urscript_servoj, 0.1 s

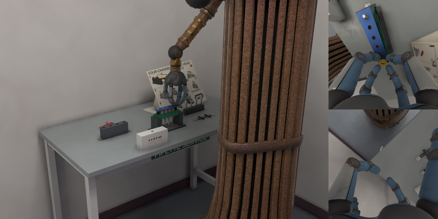R joints 59 -12 -57 120 -11 -113 -32, 471 -206 169, 0 -1 -100, 91 42 0, 32, tips 0 -25 163, 146 0 157, 0 26 163, -146 0 157. L joints -38 92 147 121 -55 -43 132, 448 246 150, -1 0 -100, 65 76 -1, 30, tips 0 25 179, 25 0 179, 0 -25 179, -25 0 178. Torso joints 592. Base. Camera -1631 800 909, 91 -21 -35, -23 -97 -1
servoj([1.0323, -0.2117, -0.9922, 2.0995, -0.1985, -1.9696, -0.5622]) # right
rq_move(214) # right
set_thumb([0.000, -0.025, 0.163]) # right
set_index([0.146, 0.000, 0.157]) # right
set_middle([0.000, 0.026, 0.163]) # right
set_ring([-0.146, 0.000, 0.157]) # right
servoj([-0.6592, 1.6136, 2.5597, 2.1125, -0.9523, -0.7460, 2.3002]) # left
rq_move(215) # left
set_thumb([0.000, 0.025, 0.179]) # left
set_index([0.025, 0.000, 0.179]) # left
set_middle([0.000, -0.025, 0.179]) # left
set_ring([-0.025, 0.000, 0.178]) # left
set_torso([0.592])
set_base([0.000, 0.000, 0.0000])

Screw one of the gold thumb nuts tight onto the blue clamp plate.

servoj([1.0329, -0.2092, -0.9952, 2.1043, -0.1972, -1.9765, -0.5602]) # right
rq_move(213) # right
set_index([0.145, 0.000, 0.158]) # right
set_ring([-0.147, 0.000, 0.157]) # right
servoj([-0.6690, 1.6104, 2.5488, 2.1154, -0.9581, -0.7574, 2.3067]) # left
rq_move(218) # left
set_thumb([0.000, 0.024, 0.179]) # left
set_index([0.023, 0.000, 0.179]) # left
set_middle([0.000, -0.023, 0.179]) # left
set_ring([-0.024, 0.000, 0.178]) # left
set_torso([0.590])
set_base([0.000, 0.000, 0.0001])
